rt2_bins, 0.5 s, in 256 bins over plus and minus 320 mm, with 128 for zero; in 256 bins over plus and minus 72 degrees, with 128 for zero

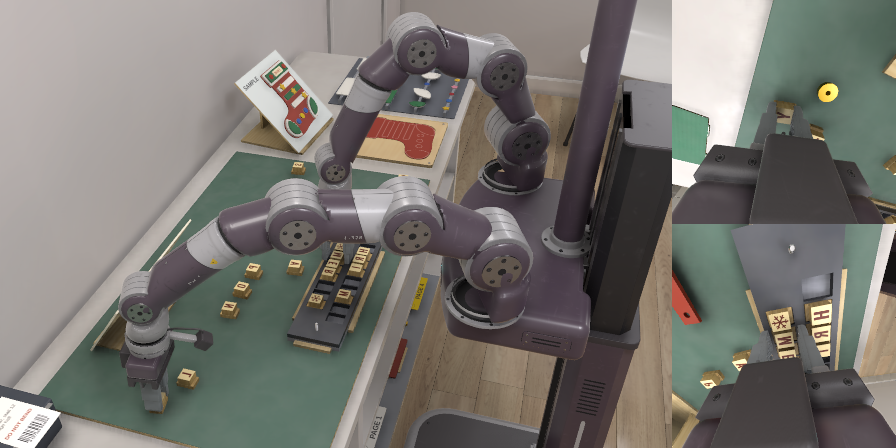R 385 -22 43, -1 0 -100, -100 1 1, 39. L 571 419 35, 6 4 -100, 20 -98 -3, 23. Base. Camera 21 1082 991, 25 -76 -60, -95 -30 -2

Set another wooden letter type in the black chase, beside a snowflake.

0 134 125 140 127 127 138 150 125 123 144 128 128 119 201 128 128 128
